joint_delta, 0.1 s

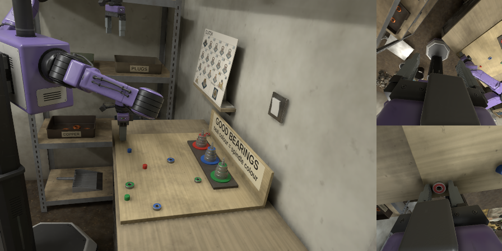R joints 62 66 91 133 -86 -96 134, 340 -202 889, 0 0 -100, -58 -81 0, 44. L joints 150 7 48 69 12 -115 79, 492 51 1316, 0 0 -100, 0 -100 0, 94. Torso joints 818. Base. Camera -412 -1122 1481, 74 54 -40, 62 -78 11

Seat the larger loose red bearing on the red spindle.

R502498500499503499501476 B500500500
